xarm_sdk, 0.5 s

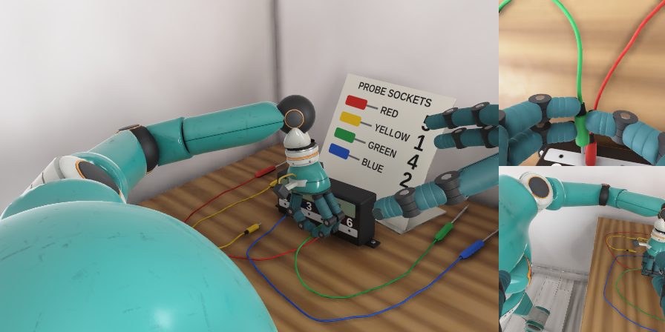R 331 -60 354, -24 87 -42, 94 32 13, 126, tips 0 -75 146, 12 74 147, -12 74 147. L 512 277 43, 3 -20 -98, -9 97 -20, 4, tips 0 11 129, 12 -9 130, -12 -10 130. Camera -27 -306 545, 51 76 -41, 81 -58 -6
right.set_servo_cartesian([331.1, -59.6, 354.4, 163.0, -64.1, 124.3])
right.set_gripper_position(850)
right.move_thumb(0.0, -74.9, 145.6)
right.move_index(11.5, 73.6, 146.7)
right.move_middle(-11.5, 73.6, 146.7)
left.set_servo_cartesian([511.6, 276.7, 43.0, -168.2, 0.8, -174.5])
left.set_gripper_position(26)
left.move_thumb(0.0, 11.1, 128.5)
left.move_index(11.5, -9.3, 129.7)
left.move_middle(-11.5, -10.3, 130.4)

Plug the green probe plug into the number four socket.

right.set_servo_cartesian([331.5, -59.7, 354.1, 163.1, -64.1, 124.3])
left.set_servo_cartesian([528.0, 316.9, 24.9, -160.2, 1.7, -175.8])
left.set_gripper_position(0)
left.move_thumb(0.0, -0.8, 121.2)
left.move_index(11.5, 1.4, 123.6)
left.move_middle(-11.5, 0.0, 124.3)
